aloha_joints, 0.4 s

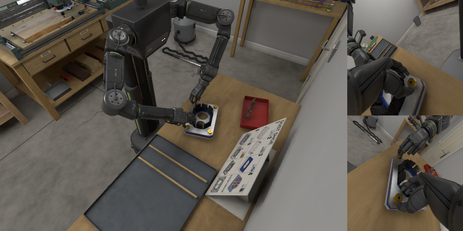R joints 60 54 -95 97 101 -38 -56, 439 -168 926, 0 -1 -100, 12 99 -1, 29, tips 12 19 104, 20 60 106, 5 60 105, -8 34 55, -18 34 48. L joints 84 26 -129 101 108 -19 -49, 373 16 925, 0 1 -100, 23 97 1, 29, tips 13 -19 104, 20 -60 106, 5 -60 105, -8 -34 54, -18 -32 48. Torso joints 884. Base. Camera 831 -752 1873, -40 48 -78, 80 59 -5
[1.460, 0.450, -2.251, 1.771, 1.886, -0.339, -0.864, 0.36, 0.013, -0.019, 0.104, 0.020, -0.060, 0.106, 0.005, -0.060, 0.105, -0.008, -0.034, 0.054, -0.018, -0.032, 0.048, 1.054, 0.936, -1.654, 1.686, 1.757, -0.658, -0.982, 0.35, 0.012, 0.019, 0.104, 0.020, 0.060, 0.106, 0.005, 0.060, 0.105, -0.008, 0.034, 0.055, -0.018, 0.034, 0.048, 0.884, 0.000, 0.000, 0.000]

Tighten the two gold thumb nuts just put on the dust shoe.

[1.502, 0.450, -2.332, 1.855, 1.271, -0.198, -0.066, 0.36, 0.013, -0.019, 0.104, 0.020, -0.060, 0.106, 0.006, -0.060, 0.105, -0.008, -0.034, 0.055, -0.017, -0.032, 0.049, 1.047, 0.884, -1.612, 1.596, 1.883, -0.817, -1.262, 0.35, 0.012, 0.019, 0.104, 0.020, 0.060, 0.106, 0.005, 0.060, 0.105, -0.009, 0.034, 0.055, -0.018, 0.034, 0.048, 0.883, 0.000, 0.000, 0.000]
